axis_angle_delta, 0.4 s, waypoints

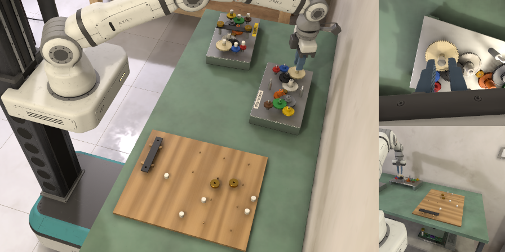R 727 314 949, 0 1 -100, 36 -93 -1, 19. Base. Camera 714 -822 1893, -20 62 -76, 95 31 0

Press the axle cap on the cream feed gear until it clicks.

position: 0.0 0.0 -0.8
